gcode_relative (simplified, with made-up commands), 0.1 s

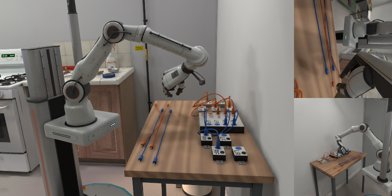R 454 343 973, -27 66 -70, -82 -54 -18, 7, tips 21 47 177, 22 87 178, 9 62 106, -15 57 94, -30 56 85. Base. Camera 1008 -889 1347, -49 83 -28, 87 50 -6

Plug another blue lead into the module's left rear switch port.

G91 G1 X-5.3 Y-2.2 Z-10.7 A0.8 B2.9 C-2.5 S6.4
